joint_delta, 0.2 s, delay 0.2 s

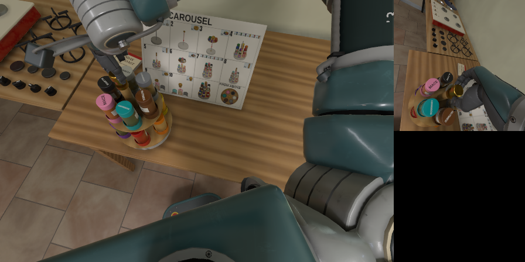R joints 114 25 -105 121 -111 65 -98, 460 74 298, 0 0 -100, 93 38 0, 27, tips 15 26 124, 24 68 125, 6 67 125, -10 40 65, -21 39 59. Torso joints 726. Base. Head -17 66. Camera 111 -21 644, 39 -12 -91, -30 -95 0

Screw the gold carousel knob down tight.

R516350503416601760923484t502518495i499489497m500491496r500500496l501501497 T499 B500500500 E501500
